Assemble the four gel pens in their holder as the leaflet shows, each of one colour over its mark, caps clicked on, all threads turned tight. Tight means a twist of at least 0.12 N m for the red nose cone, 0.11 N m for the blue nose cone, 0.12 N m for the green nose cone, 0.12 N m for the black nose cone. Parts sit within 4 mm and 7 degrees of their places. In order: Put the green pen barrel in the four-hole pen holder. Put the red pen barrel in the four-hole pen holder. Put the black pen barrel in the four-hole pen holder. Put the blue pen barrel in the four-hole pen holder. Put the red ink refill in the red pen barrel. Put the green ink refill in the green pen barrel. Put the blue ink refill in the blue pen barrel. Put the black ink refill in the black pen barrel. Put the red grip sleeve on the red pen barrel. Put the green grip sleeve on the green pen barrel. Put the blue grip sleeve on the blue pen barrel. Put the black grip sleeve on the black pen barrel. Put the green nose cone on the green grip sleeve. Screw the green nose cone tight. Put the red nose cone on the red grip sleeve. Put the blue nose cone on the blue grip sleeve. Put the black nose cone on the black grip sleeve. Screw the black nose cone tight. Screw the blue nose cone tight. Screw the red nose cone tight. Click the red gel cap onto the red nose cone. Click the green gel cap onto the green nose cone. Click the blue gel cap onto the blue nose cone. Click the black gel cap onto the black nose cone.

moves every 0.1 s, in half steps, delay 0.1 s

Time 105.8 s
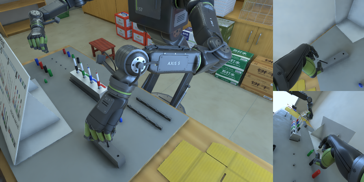C541 R384608449515586451528448419009t518530606i518565607m506543574r490540566l478539560e409572552 L474604325500600500570500572007t518469606i518437607m507456574r490460566l479461560e558574376

hold
Li500505500
Li501505500
L502498502i501505500
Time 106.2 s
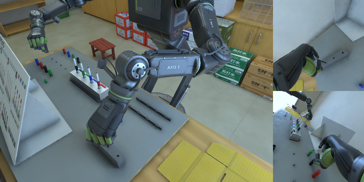C541 R384608449515586451528448419009t518530606i518565607m506543574r490540566l478539560e409572552 L473607325500600500570500572001t518464606i518441608m507456574r490460566l479461560e558575376

Lt500499500i501505500
Lt500503500i500505500
Lt500500499i500501499
Lt500497498i500502498m500500497r500500497l500500498
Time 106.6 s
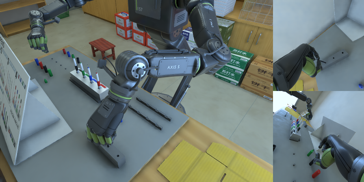C541 R384608449515586451528448419009t518530606i518565607m506543574r490540566l478539560e409572552 L473607325500600500570500571000t518464606i519447608m507456574r490460566l479461560e558575376

Lt500495498l501500497
Lt500495499i500503499m500500497r500500497
Lm500500497r500500497l501499497
Li501504498m500500497r500500497
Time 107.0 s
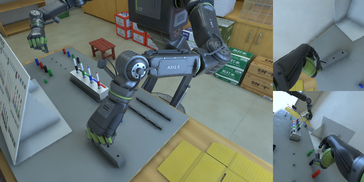C541 R384608449515586451528448419009t518530606i518565607m506543574r490540566l478539560e409572552 L473607325500600500570500572000t517463605i519447607m507456571r490460563l479461557e558575376

Lt501496498m500500497r500500497l500500498
Lm500500497r500500497l500500498
Lm500500497l500500498
hold
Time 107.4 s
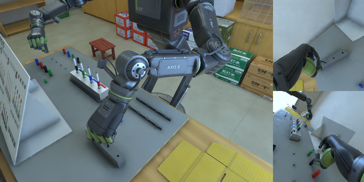C541 R384608449515586451528448419009t518530606i518565607m506543574r490540566l478539560e409572552 L473607325500600500570500572000t518463606i519447608m507456567r490460560l479460554e558575376

Lm500500497r500499498l500499498
hold
L502494500
L502474500m500499499r500499499l500499499
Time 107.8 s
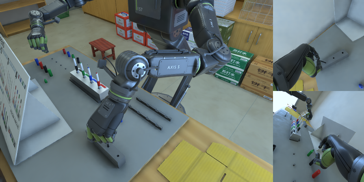C541 R384608449515586451528448419009t518530606i518565607m506543574r490540566l478539560e409572552 L473607325500600500570500572000t518463606i519447608m507456563r490459557l478459552e558575376

L502448502
L500428506
L497422514r499498499
L480432545500500502500
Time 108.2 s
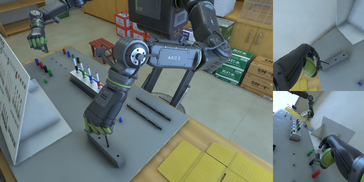C541 R384608449515586451528448419009t518530606i518565607m506543574r490540566l478539560e409572552 L473596326500600500570500572000t518463606i519447608m507455563r490458556l478458551e557572375

L464452579e488488499
L452466605498500502500
L447470618
L444472624498502502500
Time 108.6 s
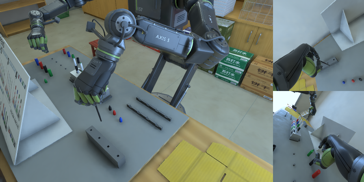C541 R384608449515586451528448419009t518530606i518565607m506543574r490540566l478539560e409572552 L467587340499600499570502572000t518463606i519447608m507455563r490457556l478458551e554569375

L442472624498502502500
L444472622498500502500
L444472624e424490518
L444474622498500502500e418484524
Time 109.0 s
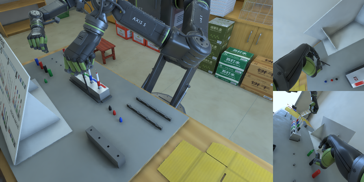C541 R384608449515586451527448419009t518530606i518565607m506543574r490540566l478539560e409572552 L452581370497600496570505571000t518463606i519447608m507455563r490457556l478458551e542569377

L444472622e413482531
L444472622500502502500e407478541
L444472624500502502500e408474547
L446472624498500502500e418450546
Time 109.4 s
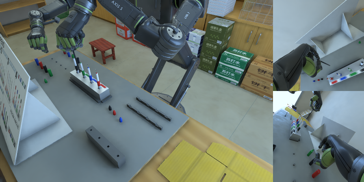C541 R384608449515586451527448419009t518530606i518565607m506543574r490540566l478539560e409572552 L440575396496600495570507571000t518463606i519447608m507455563r490457556l478458551e523565383

L449472618498500502500e428418545
Re500502498 L456484601498500502500e445422542
L466500578500500502500e459444537
L482514545e480466521
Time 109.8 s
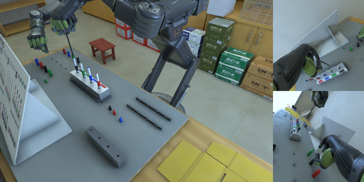C541 R384608449515586451527448419009t518530606i518565607m506543574r490540566l478539560e409572552 L429572420495600493570509571000t518463606i519447608m507455563r490457556l478458551e508551393

L495526518e498482504
L502520502e502496498
Le502496498
hold
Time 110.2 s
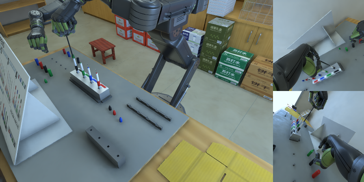C541 R384608449515586451528448419009t518530606i518565607m506543574r490540566l478539560e409571551 L427576424494600493570509571000t518463606i519447608m507455563r490457556l478458551e505546395

hold
hold
hold
L504498498
hold
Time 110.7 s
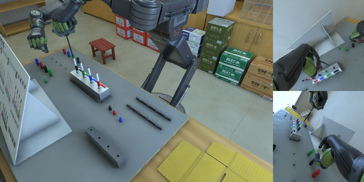C541 R384608449515586451527448419009t518530606i518565607m506543574r490540566l478539560e409571551 L427576424494600493570509571000t518463606i519447608m507455563r490457556l478458551e506546395

hold
hold
L506498500498500502500
L508502501496500502500
L508506501496500502500
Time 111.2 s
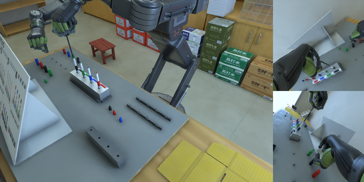C541 R384608449515586451527448419009t518530606i518565607m506543574r490540566l478539560e409571551 L427576424494600493570509571000t518463606i519447608m507455563r490457556l478458551e506546395

L506510500
L504508500
L502504498
L502504500
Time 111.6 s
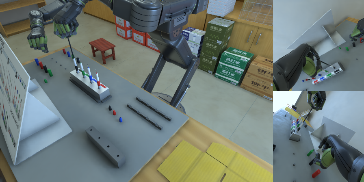C541 R384608449515586451528448419009t518530606i518565607m506543574r490540566l478539560e409571551 L428578424493599491570511571000t518463606i519447608m507455563r490457556l478458551e506547395

L504504500
L504506500
L502506500
L502506500
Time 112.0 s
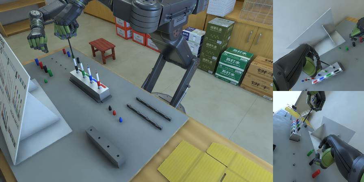C541 R384608449515586451527448419009t518530606i518565607m506543574r490540566l478539560e409571551 L428579423493599491570511571000t518463606i519447608m507455563r490457556l478458551e506548395

hold
hold
hold
L504516500
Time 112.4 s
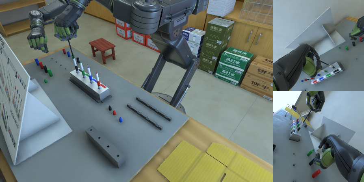C541 R384608449515586451528448419009t518530606i518565607m506543574r490540566l478539560e409571551 L427580423493599491570511571000t518463606i519447608m507455563r490457556l478458551e506549395

L504534500
L504550500
L502554500
L502558500
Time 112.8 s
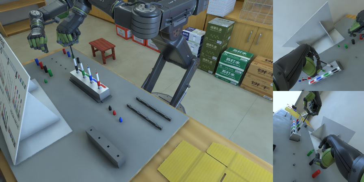C541 R384608449515586451527448419009t518530606i518565607m506543574r490540566l478539560e409571551 L428588424493599491570511571000t518463606i519447608m507455563r490457556l478458551e506552394

L502556500e502526500
L504546500
L504532500
L504516500
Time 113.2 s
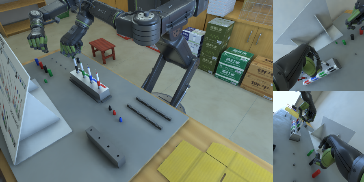C541 R384608449515586451527448419009t518530606i518565607m506543574r490540566l478539560e409572551 L427600423493599491570511571000t518463606i519447608m507455563r490457556l478458551e507558394

hold
hold
R506500521508502503500t500498500i500502500 Lt500497499
R509504545518502505500 Lt500499500i500501500
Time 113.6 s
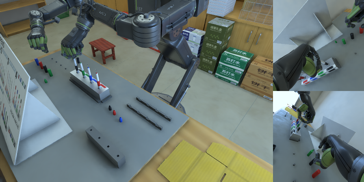C541 R384608449515586451528448419009t518530606i518565607m506543574r490540566l478539560e409571551 L427601423493599491570511571000t518463606i519447608m507455563r490457556l478458551e507560394

R512508573529502508500 Lt500501500i500499500
R517512596539504511500 L502492500t500503500i500497500
R519514612545504514500 L502476500t500506501i499495500
R519516614545504514500 L504456498t500502500m500501503r500501502l500501501
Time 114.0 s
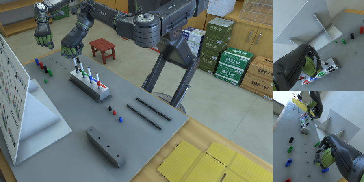C541 R386611467507596472528471408012t518528606i518567607m506543574r490540566l478539560e412564562 L427600423493599491570511571000t518465606i519445608m507455563r490457556l478458551e507560394

R516522598539504511500 L508444495502508498500t500506501i499492500m500501505
R514528575533502509500 L517444485502518498500t500503500m500502507r500502506l501502505
R509530543520500506500 L534464471502536498500m499501507r500501504l501501503
R505528518508500503500 L552486456502554496500m499500506r501503504l501501506e585496438
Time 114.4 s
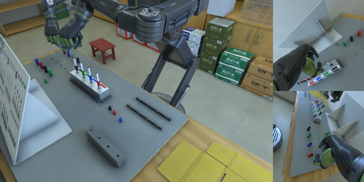C541 R388617488499600499527499404012t518528606i518567607m506543574r490540566l478539560e417558573 L430590422493599492576510564008t517470607i518437608m507457569r490459560l478460554e509555392

R504516504 L560496449502566494500r500502503e607502434
L562496449502570494500r500501503l500501504
L562498451502570494500m500500501
L560502451502568494500r500499502
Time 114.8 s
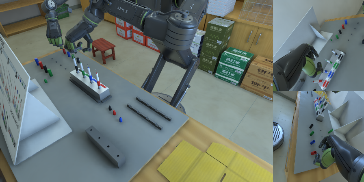C541 R389620489499600500527501404012t518528606i518567607m506543574r490540566l478539560e417557573 L442589411496600496598505521009t517470606i518436608m506457573r490461564l478461559e530555379

R502498500 L560502449502568496500
L564508447502568496500
L569520443502570496500
L573534438502568496500
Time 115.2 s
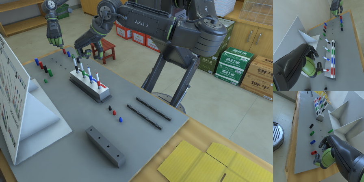C541 R389620489499600500527500404012t518528606i518567607m506543574r490540566l478539560e417557573 L455590400498600499596502471009t517470606i518436608m506457574r490460565l478461560e549558374

L579544434502558496500
L584550432500546498500
L579550436500528500500
L571544443500512500500
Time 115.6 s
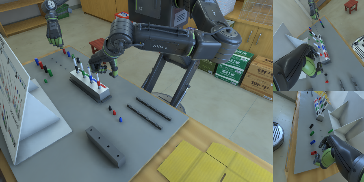C541 R389620489499600500527500404012t518528606i518567607m506543574r490540566l478539560e417557573 L471600386499600500578501437009t517470606i518436608m506457574r490460566l478461560e561564374

L553532458
L534520475
L517510487
hold
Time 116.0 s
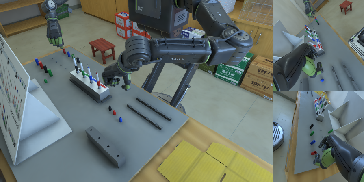C541 R389620489499600500527500404012t518528606i518567607m506543574r490540566l478539560e417557573 L480606378499600501576501435009t517470606i518436608m506457574r490460566l478461560e570566375

L502498500
hold
R502500500
R502516500502500500500
R502532500
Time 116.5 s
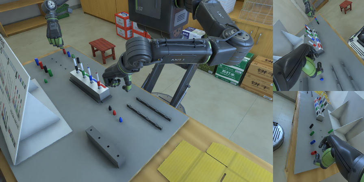C541 R389620489499600500527500404012t518528606i518567607m506543574r490540566l478539560e417557573 L481607378500600500576501435009t517470606i518436608m506457574r490460566l478461560e571567375

R502536500
R502530500t500505500i500496500
R502516500
Ri500495500
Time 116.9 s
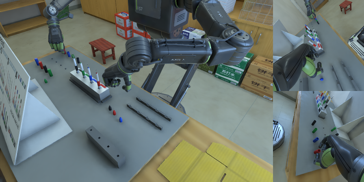C541 R389628489499600501527501404009t518530606i518565607m506543574r490540566l478539560e417559572 L481607378500600500576500435009t517470606i518436608m506457574r490460566l478461560e571567375

Ri500495500
Rt500501500
Rt500501500i501495500
Rt500503500i501495500
